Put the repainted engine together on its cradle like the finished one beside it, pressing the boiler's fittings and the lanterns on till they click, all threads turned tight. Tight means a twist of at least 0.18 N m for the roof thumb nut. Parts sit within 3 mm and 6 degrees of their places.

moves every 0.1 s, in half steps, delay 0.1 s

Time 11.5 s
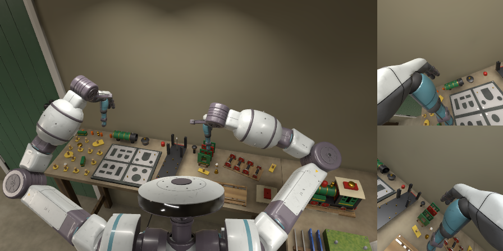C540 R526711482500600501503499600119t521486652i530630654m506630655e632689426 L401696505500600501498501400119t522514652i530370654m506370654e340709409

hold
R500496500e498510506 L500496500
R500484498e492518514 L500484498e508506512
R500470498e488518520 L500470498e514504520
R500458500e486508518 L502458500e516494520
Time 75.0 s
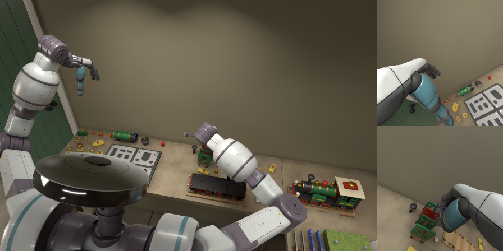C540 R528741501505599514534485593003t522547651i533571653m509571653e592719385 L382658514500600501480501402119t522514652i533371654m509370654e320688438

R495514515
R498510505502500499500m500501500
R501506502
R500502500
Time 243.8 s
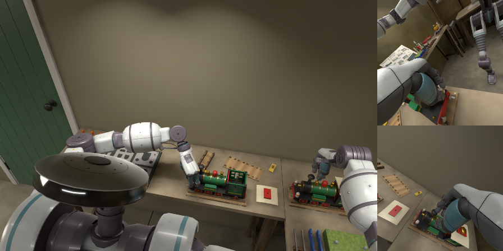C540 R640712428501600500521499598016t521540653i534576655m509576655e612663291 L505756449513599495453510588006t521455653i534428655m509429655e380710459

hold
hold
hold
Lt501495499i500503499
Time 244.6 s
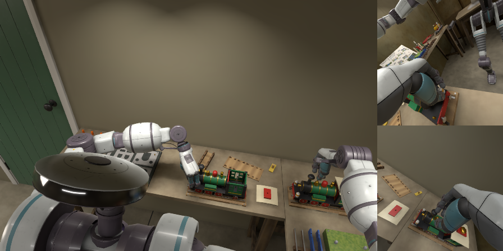C540 R640712428501600500521499598016t521540653i534576655m509576655e612663291 L505756448513599495453510588008t521456653i534427655m509428655e380710459

Lt500501500i500499500m500499500
Lt500503500i500497500m500497500
Lt500504500i499495500m500494500
Li499495500
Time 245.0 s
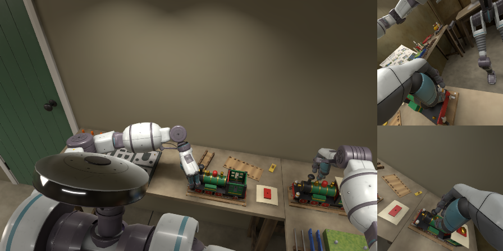C540 R640712428501600500521499598016t521540653i534576655m509576655e612663291 L505756448513599495453510588014t521459653i534424655m509425655e380710459

Li500499500m500497500
L500498500m500500499
L500480500m500501500
L498454501t500501500i500499500m500499500e496472506
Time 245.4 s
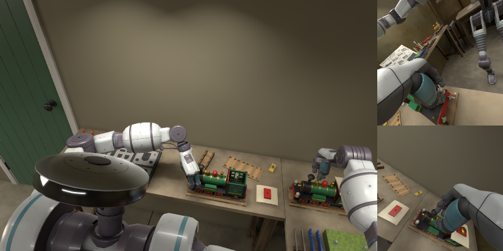C540 R640712428501600500521500598016t521540653i534576655m509576655e612663291 L505755448513599495453510588017t521460653i534423655m509423654e380710459

L482428504500496500500t500502500e481458507
L463418510500492500500e461456504
L423436518498486501500e421468494
L390466526497482503500t501500500e388482480
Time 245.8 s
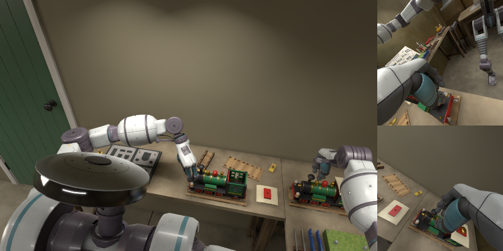C540 R641712428501600500521499598016t521540653i534576655m509576655e612663291 L498741450513599496449510585020t521462653i534422655m509422655e372701460

L369488532497476503500e363490466
L365496532497474503500e359492455
L366500531497472503500e362492445
L368500530497470503500e368490439
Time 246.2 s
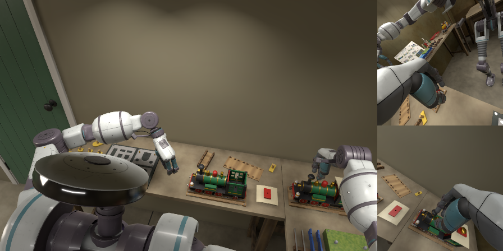C540 R640712428501600500521499598016t521540653i534576655m509576655e612663291 L470739457512599497434510574020t521462653i534422655m509422655e344700451

L369500532497468503500e371486431
L368502530497466503500e377482424
L369500532497466503500e386480419
L366502531498466505500e395478415
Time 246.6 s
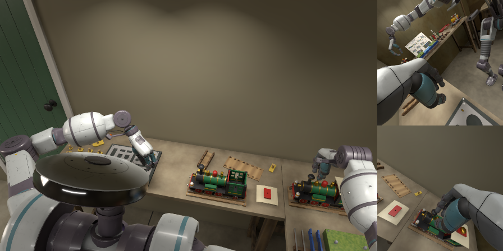C540 R640712428501600500521499598016t521540653i534576655m509576655e612663291 L444739463511599498418510556020t521462653i534422655m509422655e318696436

L369500532498464505500e402478411
L369500532497462503500e409478406
L369500532499462503500e417476405
L368502530499464503500e426474406
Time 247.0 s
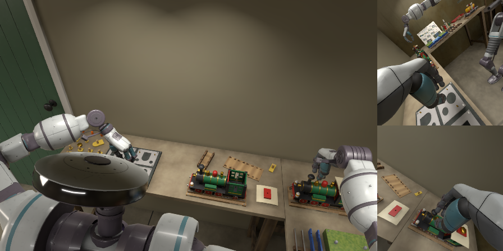C540 R641712428501600500521499598016t521540653i534576655m509576655e612663291 L416739470510600499406509533020t521462653i534422655m509422655e299692417

L368500530499464503500e435476407
L369500532499462503500e442470409
L369502532500462504500
L369500532500464504500
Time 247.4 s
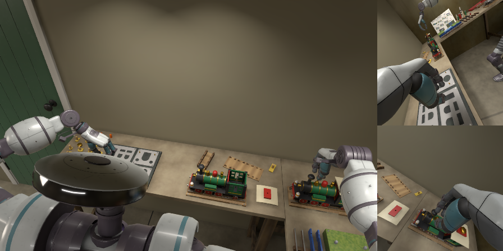C540 R640712428501600500521499598016t521540653i534576655m509576655e612663291 L389739476508600501401508507020t521462653i534422655m509422655e287686398

L369498532499466503500
L368502530499466503500
L368504530499466503500
L369504532499468503500
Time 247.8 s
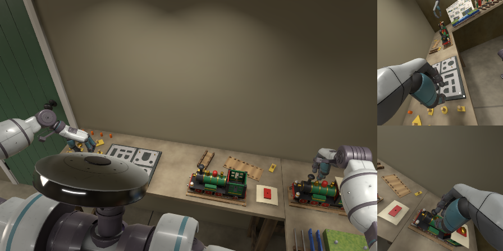C540 R640712428501600500521499598016t521540653i534576655m509576655e612663291 L362739482506600501402507482020t521462653i534422655m509422655e280682383

L371514532501470502500
L376530529501472502500
L392558526501474504500
L414578522501476502500
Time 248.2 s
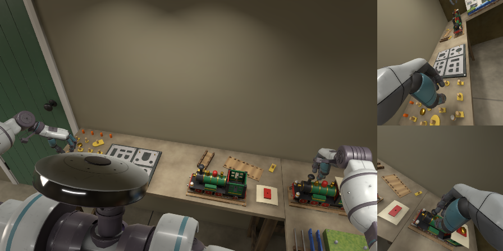C540 R640712428501600500521499598016t521540653i534576655m509576655e612663291 L337745488506600502407506463020t521462653i534422655m509422655e278679375

L445580514501482502500
L475566507501488502500
L494544502
L500522500501498502500
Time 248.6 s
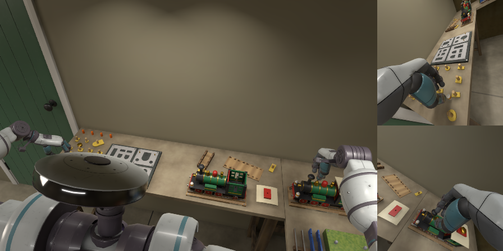C540 R640712428501600500521499598016t521540653i534576655m509576655e612663291 L329759490505600503411506454020t521462653i534422655m509422655e278680375

hold
hold
L500500500
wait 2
L502512499
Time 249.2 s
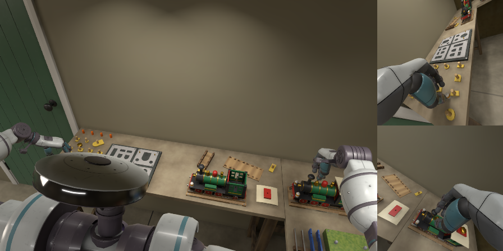C540 R640712428501600500521499598016t521540653i534576655m509576655e612663291 L329760490504600503411505454020t521462653i534422655m509422655e278680375

L504526499500498500500
L504538499
L502540499
L500538500
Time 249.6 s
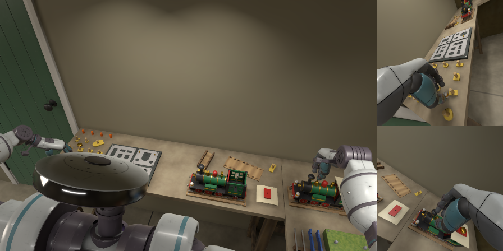C540 R640712428501600500521499598016t521540653i534576655m509576655e612663291 L330765490504600503412505453020t521462653i534422655m509422655e278681376

L499530498
L500520500
L500512500
hold
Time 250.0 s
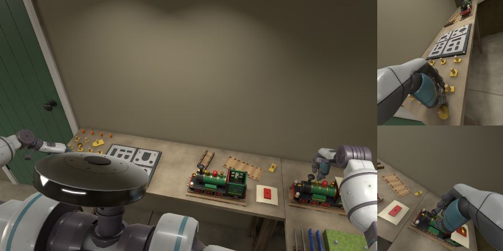C540 R640712428501600500521499598016t521540653i534576655m509576655e612663291 L330771490504600503412505453020t521462653i534422655m509422655e279682377

L500502500
Lt500498500i500502500m500502500
Lt500495500i500506500m500506500
hold
Lt500495500i500506500m500506500
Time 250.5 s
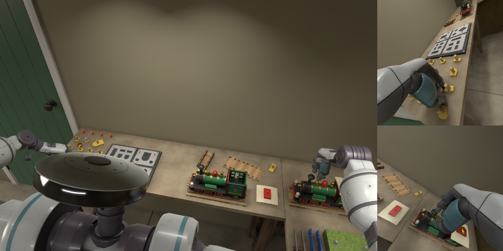C540 R640712428501600500521499598016t521540653i534576655m509576655e612663291 L330771490504600503412505453014t522459653i534425655m509425655e279682377

Lt500496500i500506500m500506500
Lt500501500i500502500m500506500
Lt500498499i500503499m500501499
Lt500493498i499503498m499501498
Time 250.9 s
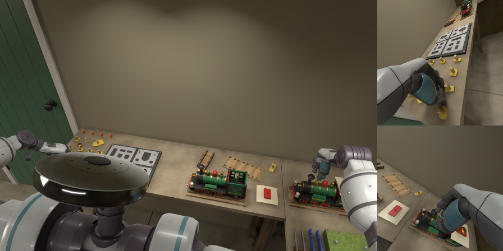C540 R641712428501600500521499598016t521540653i534576655m509576655e612663291 L330771490504600503412505453008t521458654i534429655m510431655e279682377

Lt501490497i499504498m499501498
Lt501492498
hold
Li499505499
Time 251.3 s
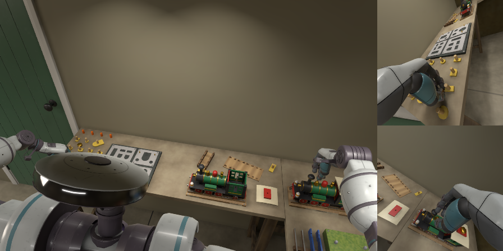C540 R640712428501600500521499598016t521540653i534576655m509576655e612663291 L330771490504600503412505453006t521456653i534429655m509430654e279682377

hold
hold
L500478500
L504452499
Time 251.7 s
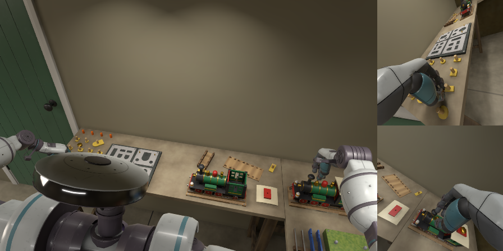C540 R640712428501600500521499598016t521540653i534576655m509576655e612663291 L330771490504600503412505453006t521456653i534429655m509430654e278682377

L515420499
L532406494
L563406491500498500500
L593424486
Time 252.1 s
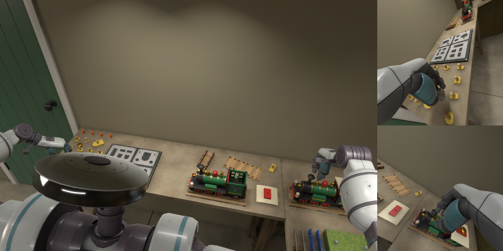C540 R640712428501600500521499598016t521540653i534576655m509576655e612663291 L334755489504600503412505453006t521456653i534429655m509430654e277679374

L616450484500496500500
L626472482500496500500i499505498m500503499
L632490480t501492498i499506498
L630496483499498498500t502491498
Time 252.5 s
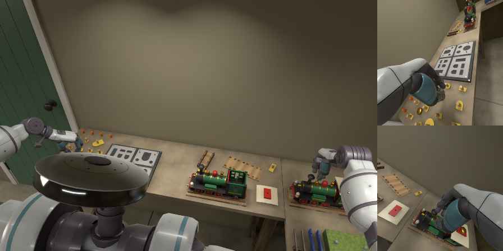C540 R641712428501600500521500598016t521540653i534576655m509576655e612663291 L358745486503600503413504451006t521456653i534430655m509430654e279680378

L632500482499496498500e515518552
L632500480e519514557
L632498480502496499500
L629502479500496500500
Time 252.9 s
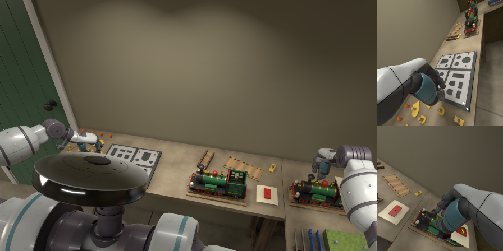C540 R640712428502600500521500598016t521540653i534576655m509576655e612663291 L385745482504600503414505449005t521455653i534429655m509430654e283684390

L630500481500496500500
L630500481501496497500
L632500480501496497500
L632500480500496500500e561526593
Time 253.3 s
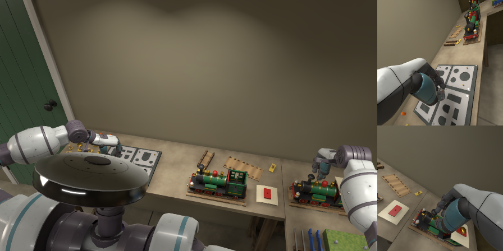C540 R640712428501600500521500598016t521540653i534576655m509576655e612663291 L411745478504600504416505446005t521455653i534429655m509430654e292691406

L632500480500496500500
L632500480502496499500
L632500480501496497500
L632500480502496499500e597530592
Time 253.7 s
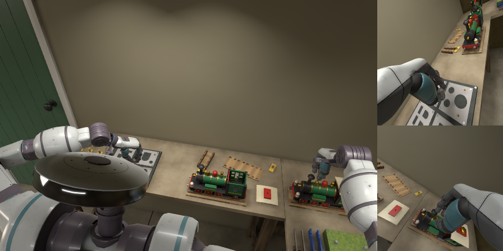C540 R641712428501600500521500598016t521540653i534576655m509576655e612663291 L438745474504600504417505444005t521455653i534429655m509430654e308697426

L630500481500496500500e604526589
L632498480500496500500e611524584
L632500480e617526578
L632500480502498499500e622524569
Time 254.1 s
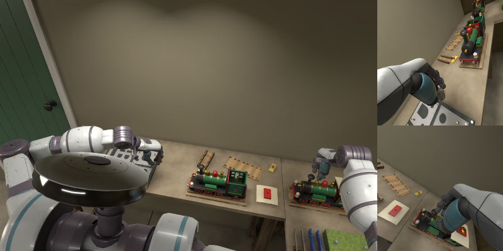C540 R640712428502600500521500598016t521540653i534576655m509576655e612663291 L465745471504600503419505441005t521455653i534429655m509430654e331702444

L630502481502496499500e626522562
L629502479e629520554
L627508480e626522545
L617514482502498499500e617520533
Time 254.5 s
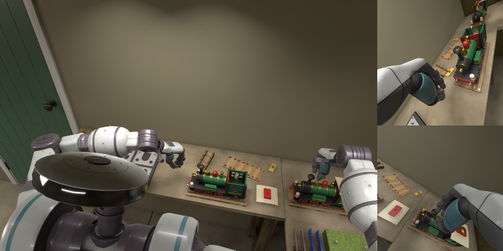C540 R640712428502600500521500598016t521540653i534576655m509576655e612663291 L492746467504600504420505440005t521455653i534429655m509430654e357706455

L585524487e586520519
L550532492e547522506
L520526497e519518499
L506510500t502493498e504510499
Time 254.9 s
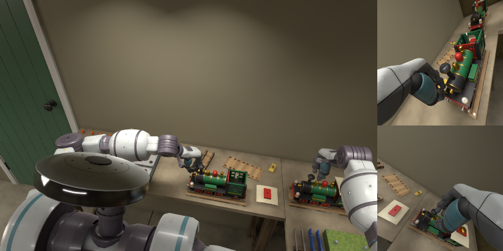C540 R641712428501600500521500598016t521540653i534576655m509576655e612663291 L508751464504600504421505439005t521455653i534429655m509430654e371710458

L500506500499500498500t502494498m500501500e500504500
hold
hold
hold
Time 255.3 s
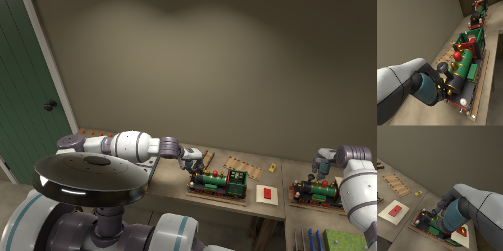C540 R640712428501600500521499598016t521540653i534576655m509576655e612663291 L508752464504600504421506439006t521456653i534430655m509430655e370710458

hold
hold
L499500498501500497500
L501502497502500495500
L501504497502500495500
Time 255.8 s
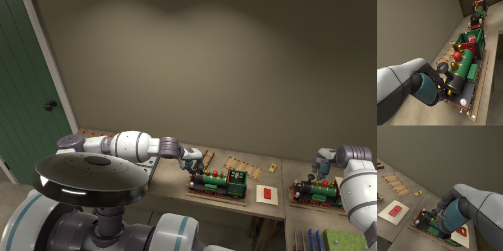C540 R641712428501600500521499598016t521540653i534576655m509576655e612663291 L508751464506600504421507439006t521456653i534430655m509430655e370711457

L500506500
L500508500
L500510500
L500510500
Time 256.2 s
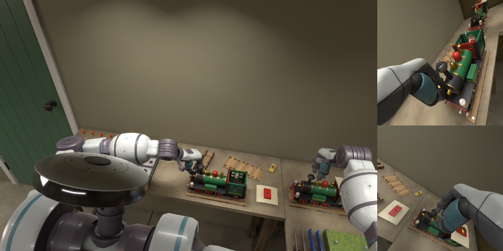C540 R640712428501600500521499598016t521540653i534576655m509576655e612663291 L508753464507600505421509439006t521456653i534430655m509430655e369713457

L500508500
L500508500
L500508500
L500508500
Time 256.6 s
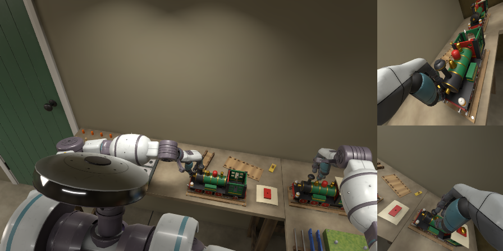C540 R640712428501600500521499598016t521540653i534576655m509576655e612663291 L508755464507600505421509439006t521456653i534430655m509430655e369714456

hold
hold
hold
Lt502496499i499504499
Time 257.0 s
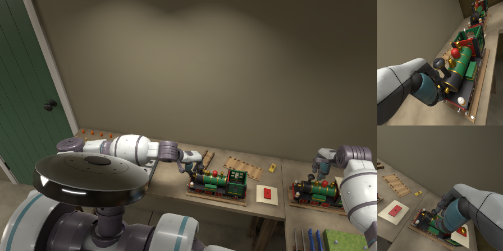C540 R640712428501600500521500598016t521540653i534576655m509576655e612663291 L508755464507600505421509439006t521456653i534430655m509430655e369714456

Lt501499500i500501500m500501500
Lt500501500i500499500m500499500
hold
Lt500501500m500498500
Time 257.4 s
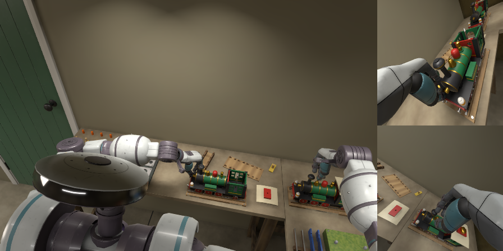C540 R640712428501600500521499598016t521540653i534576655m509576655e612663291 L508755464507600505421509439008t521457653i534428655m509430655e369714456

Li500499500
Lt500503500i500497500m500496500
Lt500504500i500495500m500495500
Lt500503500m500495500
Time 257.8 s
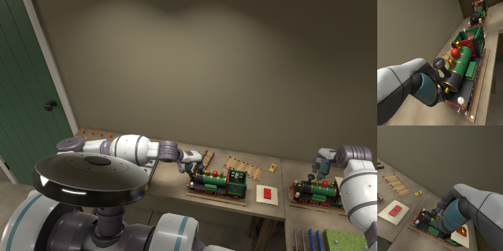C540 R640712428501600500521499598016t521540653i534576655m509576655e612663291 L508755464507600505421509439012t521459653i534426655m509427655e369714456

Lt500501500
Rt500499500i499501500m500502500 L500496500m500499500
R494502502t500495500i499504500m500505500 L500480500i499500499
R489504504t500492500i500508500m500508500 L500458500
